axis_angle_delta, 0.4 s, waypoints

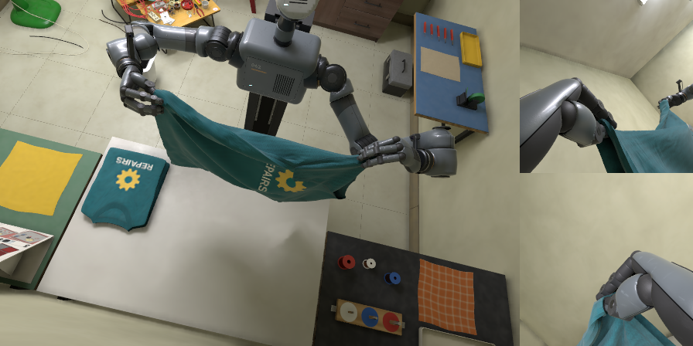R 515 -247 703, 23 97 0, 95 -23 19, 0, tips 14 41 123, 24 49 124, 6 52 125, -13 48 121. L 504 284 706, 26 -87 -42, -11 41 -91, 0, tips 10 -44 122, 23 -47 124, 6 -56 127, -13 -47 121. Base. Camera 896 24 1324, -40 3 -92, -24 96 13

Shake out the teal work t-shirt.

right position: 0.0 -0.5 0.0; rotation: -0.91 -0.32 -0.26 0.1; thumb: 0.9 4.0 -2.3; index: -0.2 -2.5 -1.3; middle: 0.0 -1.4 -0.7; ring: 0.0 0.0 0.0
left position: 0.0 0.5 0.0; thumb: 1.4 -3.8 -2.3; index: -0.2 2.3 -1.3; middle: 0.0 1.8 -1.0; ring: 0.0 0.0 0.0
base: 0.0 0.0 0.0
